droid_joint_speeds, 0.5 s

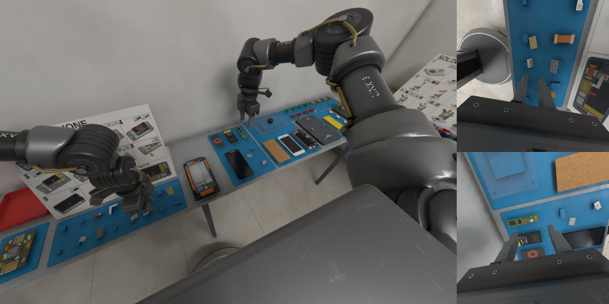R joints 110 30 -126 78 -68 22 44, 610 -335 105, 0 0 -100, -100 -4 0, 60. L joints 103 18 -115 124 -65 -1 92, 412 138 46, 0 -1 -100, 98 -18 0, 20. Torso joints 634. Base. Camera 121 -31 564, 59 -26 -77, -40 -92 0

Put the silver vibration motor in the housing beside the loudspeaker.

[0.00, 0.00, 0.00, 0.00, 0.00, 0.00, 0.00, 0.46, -0.04, 0.25, -0.11, 0.05, 0.02, -0.11, 0.52, 0.82, -0.003, 0.000, 0.000, 0.000]
